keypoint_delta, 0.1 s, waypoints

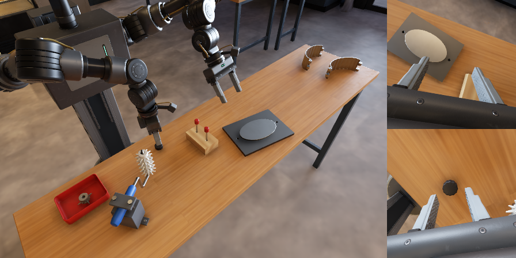R -173 678 618, 6 100 -2, 33 -4 -94, 47. L 110 541 691, 42 81 -40, -69 0 -72, 75. Camera 747, -3 72 69, 100 5 0

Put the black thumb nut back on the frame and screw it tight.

R507530500480498502492502506 L499500500501498498500499498
